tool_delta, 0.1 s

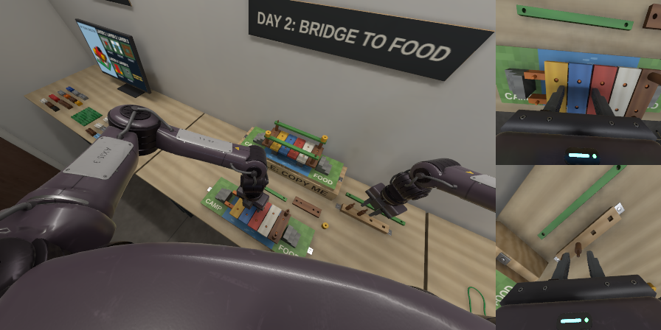R 485 653 222, 0 100 0, 38 0 -93, 33. L 16 651 238, 0 100 0, 85 0 -53, 53. Base. Head 8 56. Camera 746, 0 83 56, 100 0 0

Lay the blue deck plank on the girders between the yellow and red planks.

R500500520500500500500 L500500500500500500499 B500500500
